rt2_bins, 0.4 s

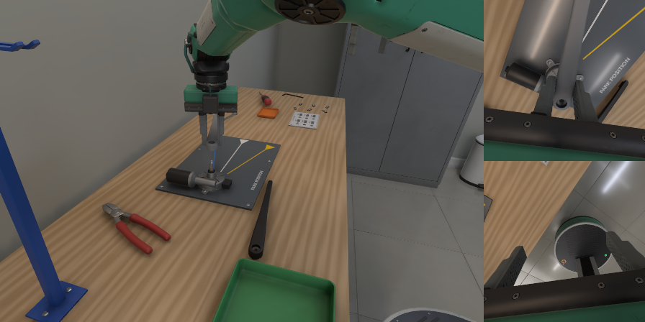R 571 87 282, 0 0 -100, 0 -100 0, 110. L 543 574 106, 0 0 -100, -45 -89 0, 24. Camera -29 812 386, 77 -43 -48, -47 -88 3

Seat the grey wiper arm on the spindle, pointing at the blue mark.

0 128 128 128 128 128 128 0 120 133 117 128 128 128 255
